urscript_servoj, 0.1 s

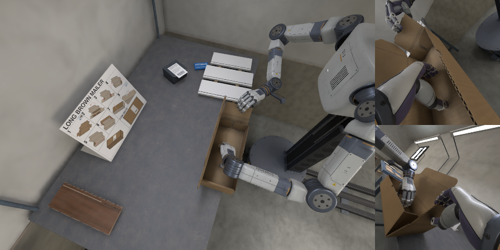R joints 51 37 -102 117 -59 -44 107, 438 60 133, 56 55 -62, 40 48 78, 34, tips 15 22 125, 21 71 125, 4 72 126, -12 72 122, -28 73 110. L joints 18 44 -20 86 85 -76 -96, 502 293 17, 26 -5 -96, 14 99 -2, 81, tips 14 1 124, 20 -94 125, 4 -94 125, -13 -95 121, -27 -94 107. Torso joints 749. Base. Camera 610 689 982, 10 -49 -86, -98 -20 0
servoj([0.8838, 0.6448, -1.7873, 2.0431, -1.0286, -0.7736, 1.8591]) # right
rq_move(165) # right
set_thumb([0.015, 0.022, 0.125]) # right
set_index([0.021, 0.071, 0.125]) # right
set_middle([0.004, 0.072, 0.126]) # right
set_ring([-0.012, 0.072, 0.122]) # right
set_little([-0.028, 0.073, 0.110]) # right
servoj([0.3112, 0.7636, -0.3541, 1.4984, 1.4766, -1.3239, -1.6773]) # left
rq_move(41) # left
set_thumb([0.014, 0.001, 0.124]) # left
set_index([0.020, -0.094, 0.125]) # left
set_middle([0.004, -0.094, 0.125]) # left
set_ring([-0.013, -0.095, 0.121]) # left
set_little([-0.027, -0.094, 0.107]) # left
set_torso([0.749])
set_base([0.000, 0.000, 0.0000])

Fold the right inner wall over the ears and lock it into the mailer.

servoj([0.9669, 0.5980, -1.7950, 2.0131, -0.9705, -0.6987, 1.8534]) # right
rq_move(171) # right
set_thumb([0.015, 0.025, 0.125]) # right
set_little([-0.028, 0.073, 0.109]) # right
servoj([0.3138, 0.7546, -0.3660, 1.4815, 1.4595, -1.3169, -1.6831]) # left
rq_move(46) # left
set_thumb([0.015, 0.000, 0.124]) # left
set_index([0.021, -0.094, 0.125]) # left
set_middle([0.004, -0.093, 0.125]) # left
set_little([-0.028, -0.096, 0.107]) # left
set_torso([0.748])
